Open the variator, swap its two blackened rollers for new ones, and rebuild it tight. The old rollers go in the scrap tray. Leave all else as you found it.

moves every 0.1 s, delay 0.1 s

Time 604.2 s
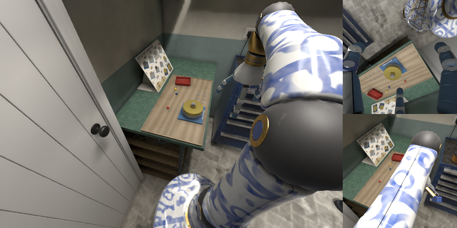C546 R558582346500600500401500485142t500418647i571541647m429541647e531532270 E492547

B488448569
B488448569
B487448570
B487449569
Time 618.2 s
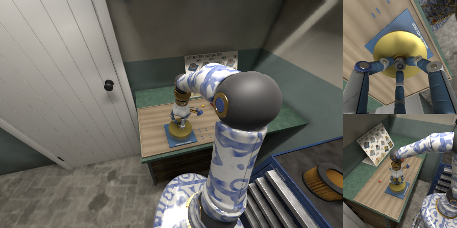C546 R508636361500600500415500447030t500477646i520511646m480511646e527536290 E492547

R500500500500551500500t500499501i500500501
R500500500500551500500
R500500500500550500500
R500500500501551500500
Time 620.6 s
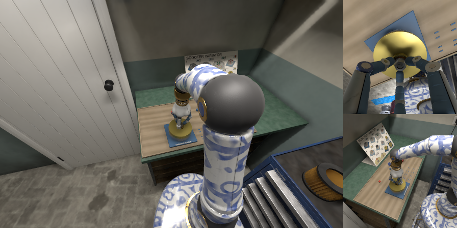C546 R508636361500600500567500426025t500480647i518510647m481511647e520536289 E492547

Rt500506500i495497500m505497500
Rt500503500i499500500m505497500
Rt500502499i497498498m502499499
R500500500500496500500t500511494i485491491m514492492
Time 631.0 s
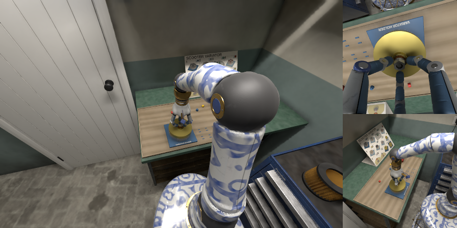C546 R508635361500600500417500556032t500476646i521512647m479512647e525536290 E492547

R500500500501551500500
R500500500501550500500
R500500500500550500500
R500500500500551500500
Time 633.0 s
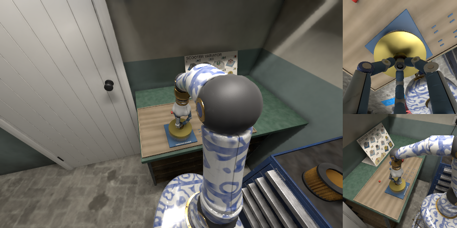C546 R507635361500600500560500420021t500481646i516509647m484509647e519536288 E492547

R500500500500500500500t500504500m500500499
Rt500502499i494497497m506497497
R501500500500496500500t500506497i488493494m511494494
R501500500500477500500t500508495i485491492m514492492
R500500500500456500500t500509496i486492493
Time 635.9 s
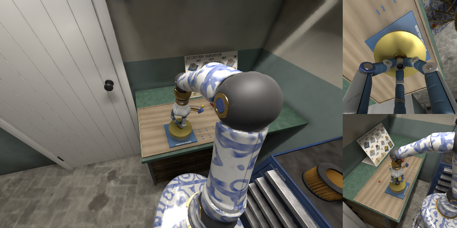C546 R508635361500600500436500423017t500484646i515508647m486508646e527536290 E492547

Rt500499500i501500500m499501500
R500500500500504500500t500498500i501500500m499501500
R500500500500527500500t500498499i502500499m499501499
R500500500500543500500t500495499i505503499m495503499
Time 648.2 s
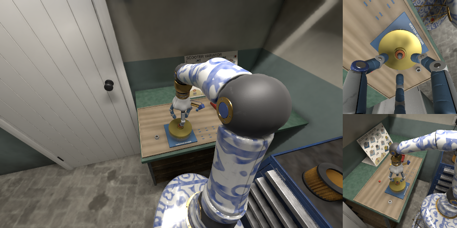C546 R508625361500600500419500442067t500457651i535520651m465520651e527535286 E492547

hold
Rt500490497
hold
Rt500499499
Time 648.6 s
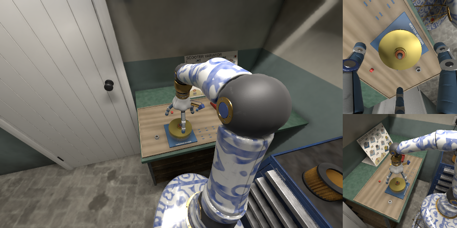C546 R508625361500600500419500442142t500419647i570541647m430540647e527535286 E492547

hold
R500501500t500509500i495497500m505497500
R500503500t500512500i490494500m510494500
R500505500t500512500m510494500
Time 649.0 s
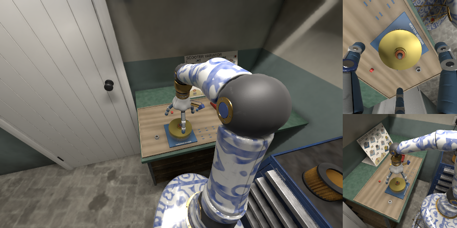C546 R508626361500600500419500442142t500420647i570540647m430540647e527535286 E492547

R500506500t500508499i492495499m509495499
R500506500t500506500i492495499m509495499
R500505500t500504500i491495500m510495500
R500505500t500505500i490495500m511494500
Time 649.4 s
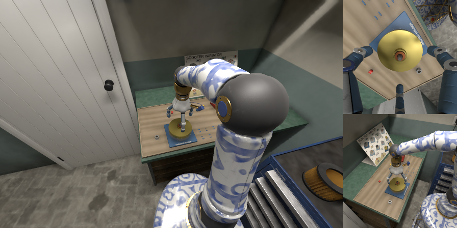C546 R508628361500600500419500442115t500434646i557533647m444532647e527535287 E492547

R500506500t500506500i490494500m509494500
R501506499t500507500i490494500m510494500
R501505499t500508500i490494500m504497500
R500505500t500508500i490494496m507496500
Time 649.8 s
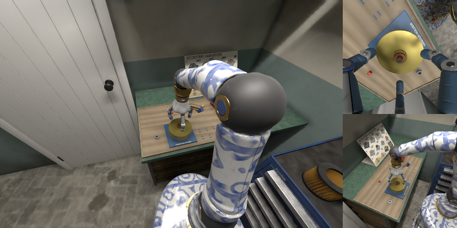C546 R508631361500600500419500442093t500441647i546526647m455526647e527536288 E492547

R500506500t500509500i490495493m510495493
R500505500t500508500i490494488m510494491
R500505500t500510496i496498494m510494487
R500506500t500511492i494497493m510494492
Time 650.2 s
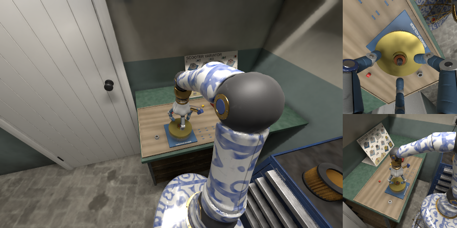C546 R508633361500600500419500442067t500452647i532519640m467519641e527536289 E492547

R500506500t500512489i496498496m509495495
R500505500t500512490i492495497m508496499
R500505500t500510494i492495499
R500506500t500507497i495497500m503498500
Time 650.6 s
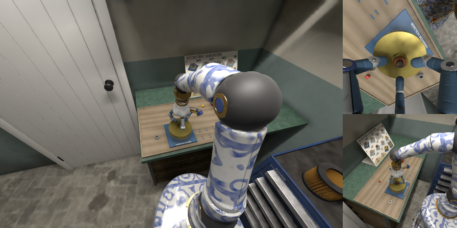C546 R508636361500600500419500442044t500467636i526515633m477513633e526536290 E492547

R500506500t500505499i497498500
R500505500t500504500
R500505500t500494502i497498499m502499499
R500505500t500502500i499500500m500500499
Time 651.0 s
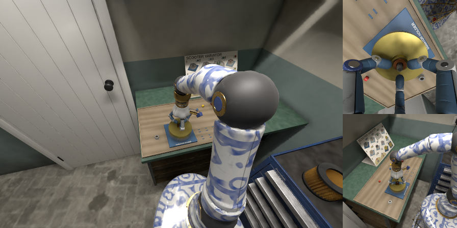C546 R508638361500600500419500442032t500475633i521512633m480511633e526537292 E492547

R500505500
R500504500m499501500
hold
hold
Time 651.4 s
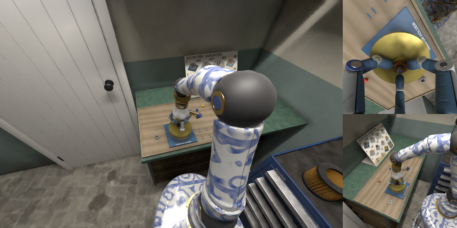C546 R508640361500600500419500442030t500476633i519512633m480511632e526537293 E492547

Rt500503500i497498500m502499501
Rt500505500i496497500m504498501
Ri495497500m504497500
Rt500504500i495497500m505497500
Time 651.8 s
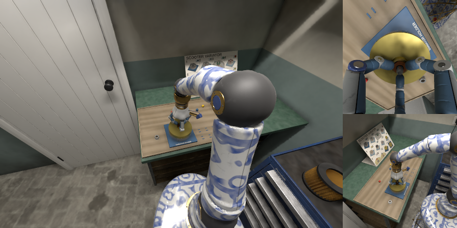C546 R508641361500600500419500442024t500480633i517510633m482511633e526537293 E492547

Rt500499500i500500499m505497500
Rt500500498i498498498m502499498
Rt500503497i494497496m505497496
Rt500504497
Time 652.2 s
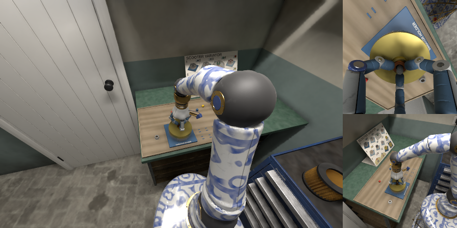C546 R507640361500600500419500442022t500480633i517509633m485509633e526537293 E492547

Rt500505498i492496496m505497497
Rm506497496
Rt500505497i492495495
Rm507497496
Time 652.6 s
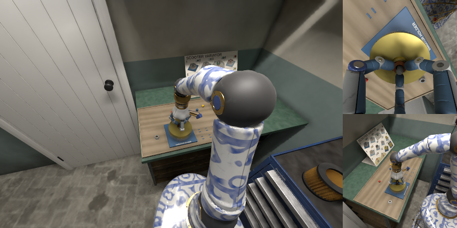C546 R508640361500600500419500442022t500480633i516510633m484509633e526537293 E492547

hold
R500499500t500506497i492494495m507497495
R500489500
R502477501i491494494
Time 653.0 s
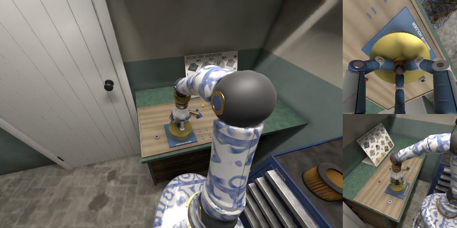C546 R508640361500600500419500442022t500480633i516509633m484509633e526537292 E492547

R510472506m507496495
R520475513m508496495
R531486521t500507496i490493493m509496495
R538499525
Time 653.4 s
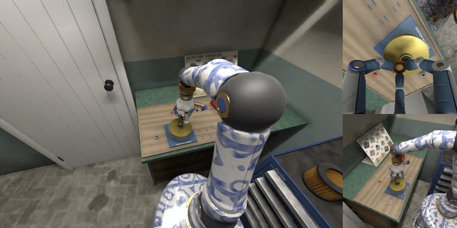C546 R514629365500600500419500442022t500480633i516509633m484509632e528536290 E492547

R540512526
R537521524500500500500
R533529521
R527536518
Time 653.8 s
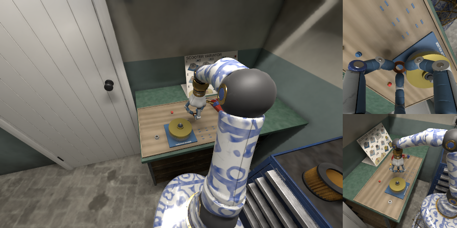C546 R530635376499600499419499442022t500480633i516509633m484509632e532540300 E492547

R519540513
R512540508
R505534503
R501526501
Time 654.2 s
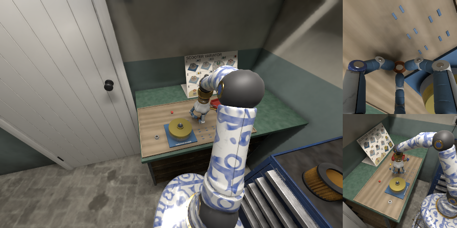C546 R538652381500600499419499442022t500480633i516509633m484509632e535546311 E492547

R500518499
R500511499
R500505500
R499501500
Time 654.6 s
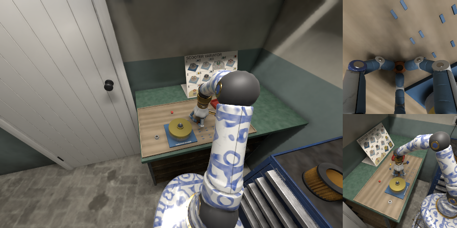C546 R538659381500600500419500442022t500480633i516509633m484509633e536549315 E492547

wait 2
Rt500505497i492495495m506496496
Rt500502499i497498499m502499499
Rt500499500i501500500m499500500
Ri501501500m499501500
Rt500498500i502501500m498502500
Rt500497500i503502500m497502500
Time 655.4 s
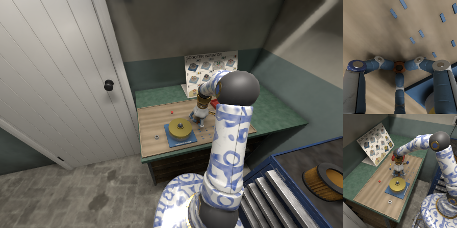C546 R538659381500600500419500442023t500479633i517509633m484509633e536549315 E492547

Rt500495500i504503500m496502500
Rt500497500m496502500
Rt500499500
hold
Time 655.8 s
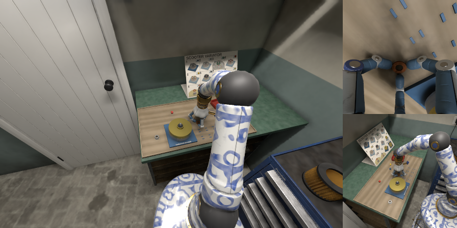C546 R538659381500600500419500442033t500475633i521512633m479512633e536549315 E492547

R500498500
R500487500
R500475500t500498500i502501500m498501500
R497464497t500494500i506503500m494503500
R492458495
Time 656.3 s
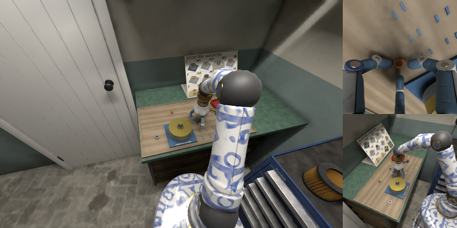C546 R538654381500600500419500442034t500475633i521512633m478512633e536547312 E492547

R485457490
R477460485
R470467480
R464475477
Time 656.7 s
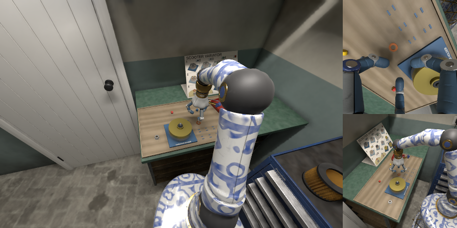C546 R531635377500600501419500442045t500469633i527515633m473515633e533540301 E492547

R460485475
R460492474
R466497477
R474501483
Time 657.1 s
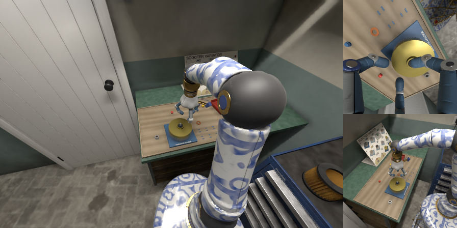C546 R515628366500600501419501442046t500469633i527515633m473515633e528536290 E492547

R486501491
R495500497
hold
hold
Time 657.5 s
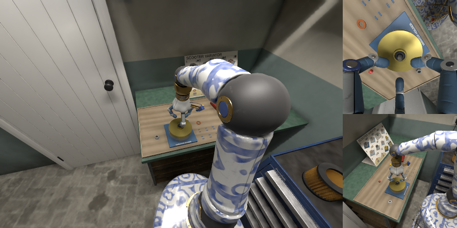C546 R508628361500600500419500442046t500469633i527515633m473515633e527535287 E492547

R501514500
R501528500
R501531500
R500526500
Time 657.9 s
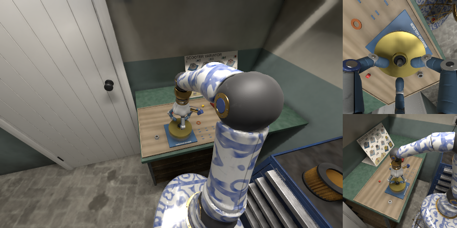C546 R508636361500600500419500442046t500469633i527515633m473515633e527536290 E492547

R500518499
R500511499t500501500i497498500m503499500
R500505500t500503500i495497500m505498500
R500502500m505498500
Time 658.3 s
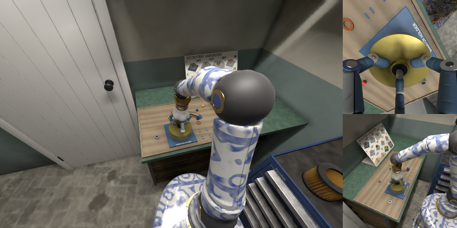C546 R508643361500600500419500442044t500470633i526514633m474515633e527537294 E492547

R500501500t500505500i495497500m505497500
Rt500506500i495497500m505497500
Ri499500500m500500499
Rt500504498i493496496m507496496
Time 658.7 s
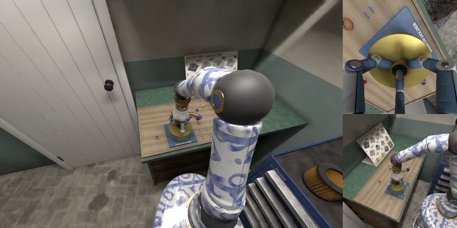C546 R508643361500600500419500442034t500475633i522512634m478513633e527537294 E492547

Rt500514491i479488484m521488485
Rt500523483i469482470m531482471
Rt500525481i468482466m533481467
Ri468482467
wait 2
R500496500
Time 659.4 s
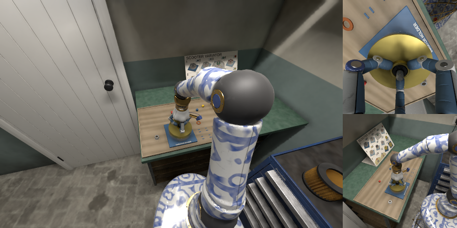C546 R508644361500600500419500442032t500477632i520512632m479513632e527537294 E492547

R500492500
R500482500
R499474500
R496470502
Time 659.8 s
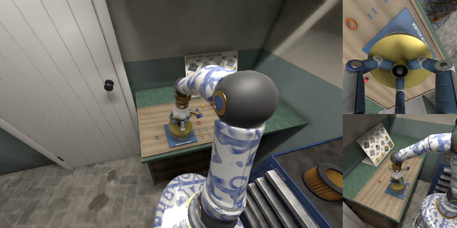C546 R508638361500600500419500442031t500477632i520512632m479513632e527537292 E492547

R491468506
R478475514
R466486521
R459499525
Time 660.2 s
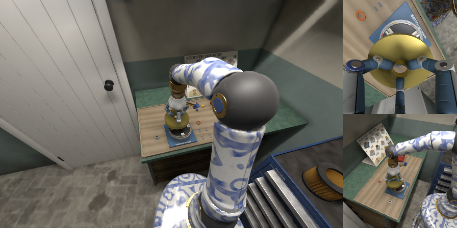C546 R501626365500600500419500442031t500477632i520512632m479513632e526536291 E492547

R459508524
R460515524
R460521523e478520530
R463525522
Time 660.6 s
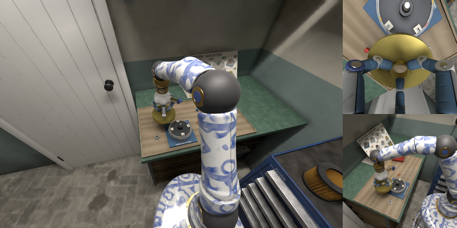C546 R483631375500600499419500442031t500477632i520512632m479512632e520543305 E492547

R465528521
R470531518
R476533514
R486530509
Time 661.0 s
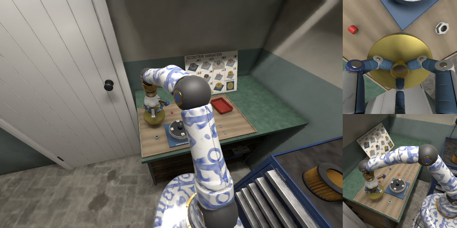C546 R468644384500600499419499442031t500477632i520512632m479512632e510554317 E492547

R495525504
R500517500
R501510499
R501505500
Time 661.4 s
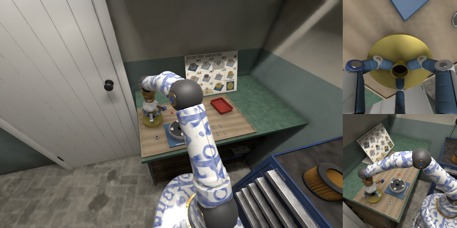C546 R466653385500600499419500442031t500477632i520512632m479512632e507559322 E492547

hold
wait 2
Rt500515491i479488485m521488485
Rt500501499i497498499m503498499
Rt500499500i500500501m500500501
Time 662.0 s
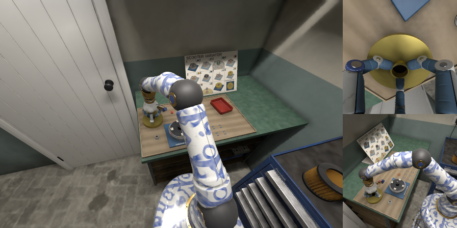C546 R466654385500600500419500442031t500477632i520512632m479512632e507559322 E492547

Rt500499500i501501500m499501500
Rt500499499i501501499m499501499
R500500500t500498499i501501499m499501499
Rt500494499i505503499m495503499
Rt500494500
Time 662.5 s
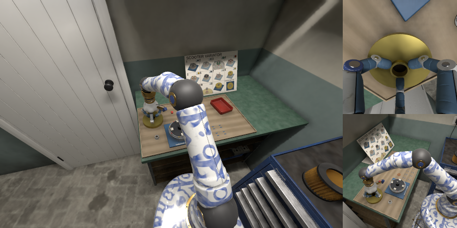C546 R466654385500600500419500442037t500474632i522513633m477514633e507559322 E492547

Rt500497500m497501500
hold
R500495500
R500486500
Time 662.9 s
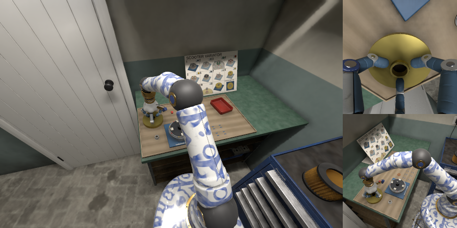C546 R466654385500600500419500442046t500469632i527515632m473516632e507559322 E492547

R500480499
R500478500
R500482500
hold
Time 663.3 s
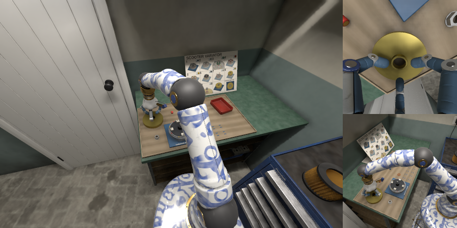C546 R466647385500600500419500442046t500469632i527516632m473516632e507557320 E492547

hold
R500500501
hold
hold
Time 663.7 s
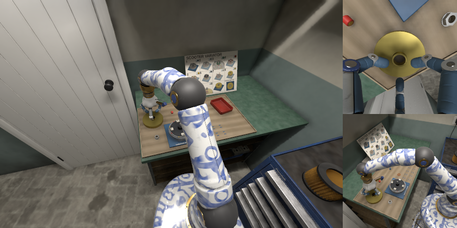C546 R466645385500600500419500442046t500469632i527516632m473516632e508557320 E492547

Rt500499502i501501502m499501502
Rt500489509i510506509m491506509
Rt500473515i525515515m475515515
Rt500460512i533519512m467519512
Rt500466505i529517505m470517505
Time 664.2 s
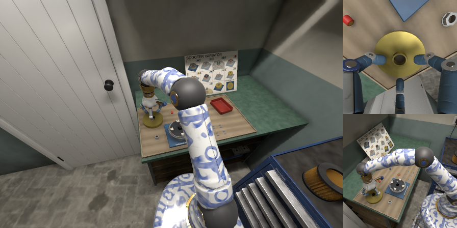C546 R466645385500600500419500442071t500457642i538522642m463522642e508557320 E492547

Rt500475499i521512499m479512499
hold
hold
Rt500499500i502501500
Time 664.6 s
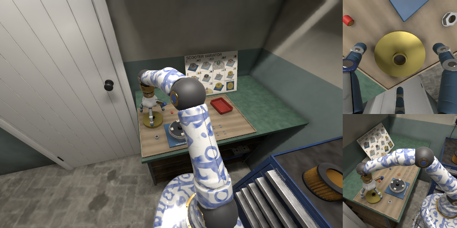C546 R466645385500600500419500442142t500419647i569540647m431540647e508557320 E492547

hold
R502494498500503500500t500509500i495497500m505497500
R506482496500508500500t500513500i490494500m510494500
R514473492500514500500t500511500i490494500m510494500
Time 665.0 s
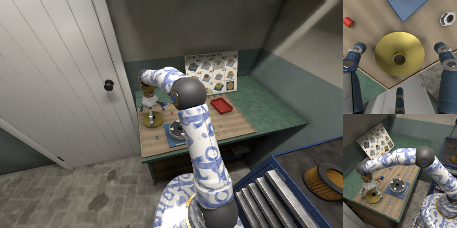C546 R466643385500600500417499445139t500423647i568539647m433539647e508556319 E492547

R525470486500519500500t500508500i491494500m510494500
R533472480500522500500t500506500i490494500m510494500
R538477477500522500500t500505500i490494500m510494500
R540482477499522500500t500505500i490495500m510494500
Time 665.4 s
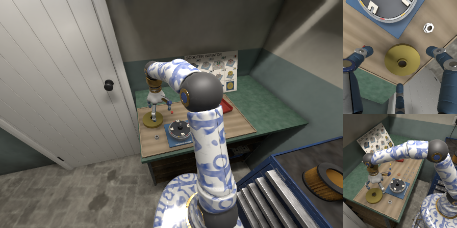C546 R478631378499600501404499471111t500435647i555531647m446531647e513547310 E492547

R541486476499523499500t500506500i491495500m508495500
R541489475499523499500t500507500i490494500m506497500
R541491475499522500500t500508500i491495500m504498500
R538494477499520500500t500509500i490494500m507496500
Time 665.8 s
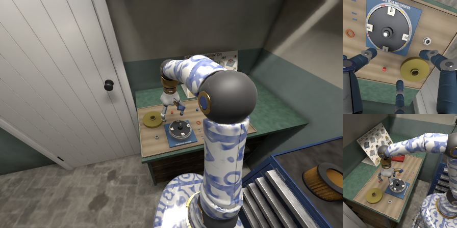C546 R496625368499600501400499505090t500442647i543525647m455526647e521538295 E492547

R532498481499517499500t500509500i490494500m510494500
R522501487499512499500t500508500i489494500m510494500
R509501494t500510500i489494500m510494500
Rt500512500i490494500m511494500
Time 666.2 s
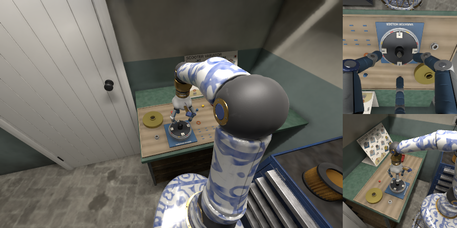C546 R508624361499600501404499527066t500453647i532518647m465520647e525535286 E492547

R500500500t500512500i495497500m511494500
Rt500513500i496498500m505497500
Rt500503499i498499499
Rt500512496i484491493m515491494
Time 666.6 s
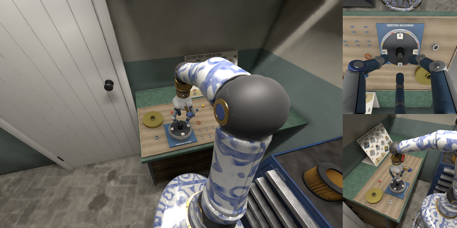C546 R508624361500600500404500527043t500469647i524514647m475515647e525535285 E492547

R500507500t500504500i499499500m502499500
R500521500t500512497i488493495m513493495
R500530501t500499502i507504503m494503502
R500531500t500498501m495503502
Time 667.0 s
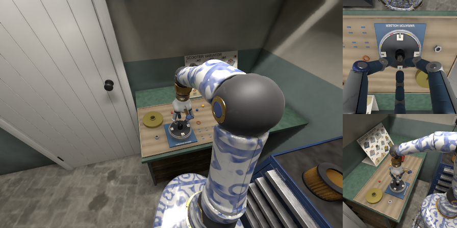C546 R508630361500600500404500527022t500478645i515509644m484509644e525535287 E492547

R500526499
R500518499
R500510500
R500504500
